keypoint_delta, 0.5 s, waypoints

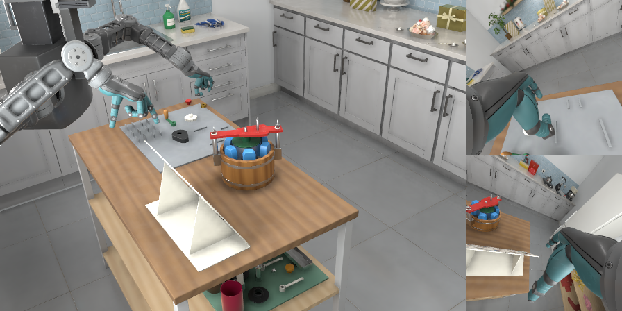R -294 541 1111, 0 100 0, 100 0 9, 72, tips 15 -12 123, 16 105 124, 7 44 75, -10 40 66. L -175 832 1949, 4 100 -4, -59 -1 -81, 25, tips 17 -20 106, 16 -75 108, 6 -43 74, -10 -40 66. Base. Camera 1035, -3 51 86, 100 6 0

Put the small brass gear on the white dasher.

R500500500504500500495500500t500500500i500500500m500500500r500500499 L483528597531499499482499516t499500500i500500500m500500500r500500500 B500500500
